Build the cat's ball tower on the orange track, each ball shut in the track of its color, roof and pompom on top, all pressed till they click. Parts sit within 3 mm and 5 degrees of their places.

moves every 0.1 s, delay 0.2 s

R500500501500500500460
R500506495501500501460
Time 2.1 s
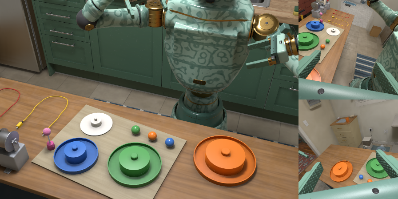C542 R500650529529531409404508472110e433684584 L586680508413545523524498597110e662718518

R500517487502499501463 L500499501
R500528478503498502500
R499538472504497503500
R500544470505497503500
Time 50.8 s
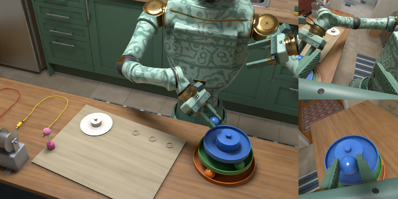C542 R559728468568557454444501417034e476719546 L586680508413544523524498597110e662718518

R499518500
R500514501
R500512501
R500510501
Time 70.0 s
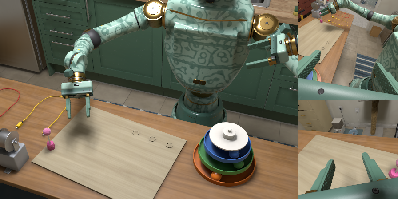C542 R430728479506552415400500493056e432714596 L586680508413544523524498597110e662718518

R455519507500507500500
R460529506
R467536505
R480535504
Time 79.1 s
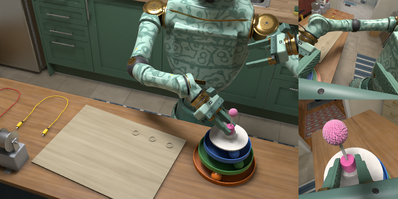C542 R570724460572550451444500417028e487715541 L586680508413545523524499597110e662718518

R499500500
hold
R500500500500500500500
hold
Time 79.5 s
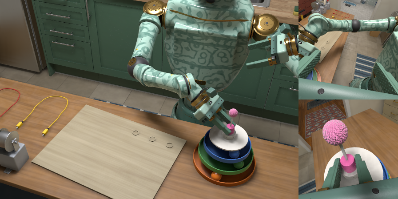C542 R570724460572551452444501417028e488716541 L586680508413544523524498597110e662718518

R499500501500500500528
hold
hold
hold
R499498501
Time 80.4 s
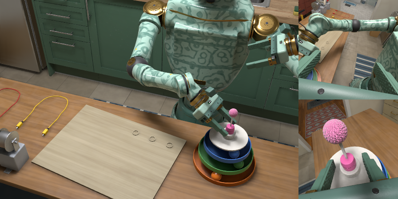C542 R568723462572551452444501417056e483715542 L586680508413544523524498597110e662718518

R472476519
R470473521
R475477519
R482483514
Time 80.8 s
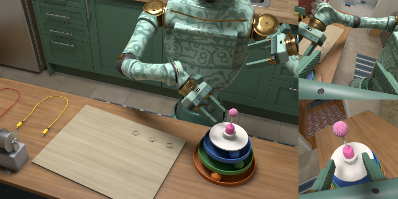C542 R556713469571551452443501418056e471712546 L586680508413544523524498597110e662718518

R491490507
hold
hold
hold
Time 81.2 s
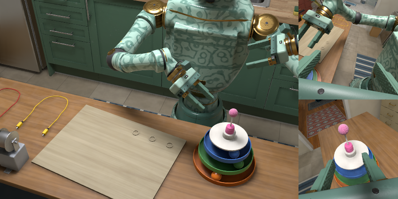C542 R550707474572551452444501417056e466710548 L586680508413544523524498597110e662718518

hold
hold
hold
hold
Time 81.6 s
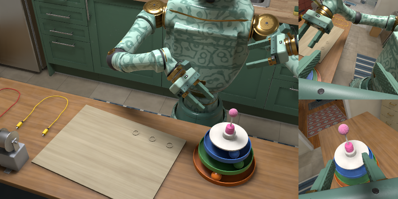C542 R550707474572551452444501417056e466710548 L586680508413544523524498597110e662718518

hold
hold
hold
hold
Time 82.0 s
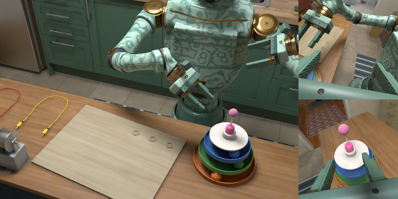C542 R550707474572551452444501417056e466710548 L586680508413544523524498597110e662718518

done
